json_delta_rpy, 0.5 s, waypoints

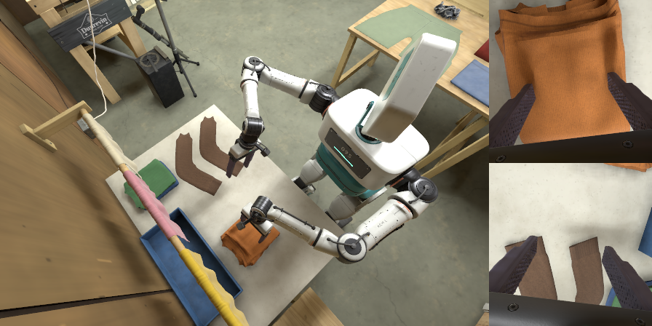R 476 -235 161, 35 4 -94, 93 13 35, 90. L 560 0 50, 20 4 -98, 19 -98 0, 100. Base. Camera 655 163 1152, -20 -37 -91, -84 54 -4

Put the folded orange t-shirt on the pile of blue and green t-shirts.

{"right": {"position": {"x": -0.9, "y": -0.3, "z": 0.0}, "rotation": {"roll": -0.1, "pitch": 0.2, "yaw": 0.0}}, "left": {"position": {"x": -0.1, "y": 0.0, "z": -2.9}, "rotation": {"roll": 0.0, "pitch": 0.0, "yaw": -0.1}}, "base": {"forward": 0.0, "left": -0.1, "turn_left": 0.0}}
